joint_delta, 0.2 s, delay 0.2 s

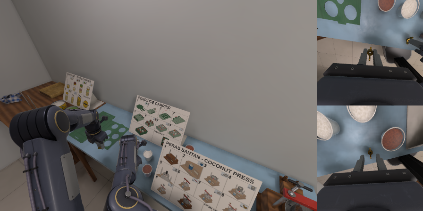R joints -71 100 -70 61 68 72 52, 459 192 60, 0 0 -100, -59 -81 0, 34. L joints 7 38 -18 82 -10 54 -36, 514 389 155, 0 0 -100, -35 -94 0, 17. Torso joints 573. Base. Camera 60 11 802, 80 8 -59, 10 -100 0

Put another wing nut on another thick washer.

R503510509501504485498500 L500500500500500500500491 B500500500
